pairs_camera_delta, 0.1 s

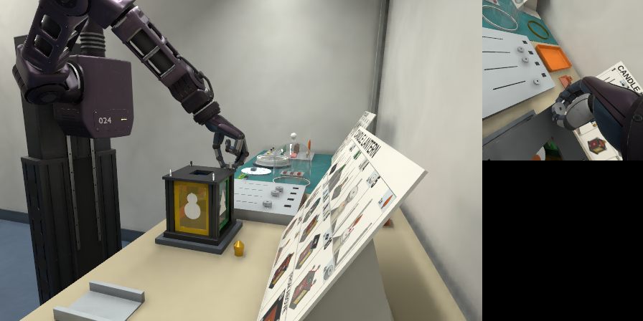R -28 7 722, -2 98 18, 99 -1 14, 18, tips 12 24 104, 20 54 105, 5 54 105, -9 33 49, -18 34 44. Base. Camera 287, 2 -98 -20

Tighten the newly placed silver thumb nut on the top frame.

position x=+1 y=+0 z=+0 rotation rx=-0.1 ry=+16.3 rz=+2.6 grip=-15 thumb thumb_x=+2 thumb_y=+13 thumb_z=-4 index index_x=-1 index_y=-7 index_z=-2 middle middle_x=+0 middle_y=-6 middle_z=-2 ring ring_x=+0 ring_y=+1 ring_z=-2 little little_x=+0 little_y=+0 little_z=+0 | base forward=+0 left=+0 turn_left=+0.0
